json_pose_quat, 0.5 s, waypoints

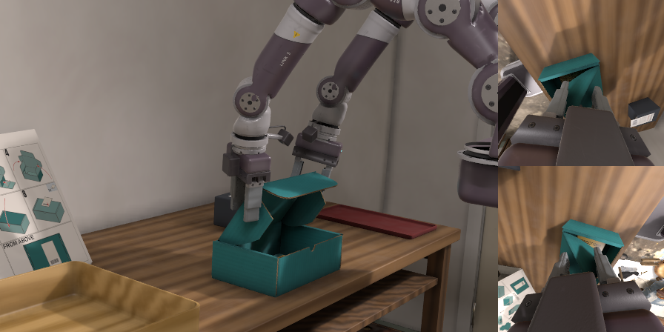R 504 12 152, 16 14 -98, -92 -35 -20, 49. L 519 223 152, 12 -15 -98, 86 -47 18, 46. Base. Camera -266 1416 503, 54 -82 -18, -83 -55 5
{"right": {"position": [0.504, 0.012, 0.152], "rotation": [0.102, -0.820, 0.562, -0.026], "gripper": 0.049}, "left": {"position": [0.519, 0.223, 0.152], "rotation": [0.098, 0.857, 0.506, 0.014], "gripper": 0.046}, "base": [0.000, 0.000, 0.000]}

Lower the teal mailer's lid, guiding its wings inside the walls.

{"right": {"position": [0.486, 0.012, 0.110], "rotation": [0.054, -0.909, 0.412, -0.030], "gripper": 0.048}, "left": {"position": [0.499, 0.227, 0.109], "rotation": [0.049, 0.935, 0.350, 0.018], "gripper": 0.049}}
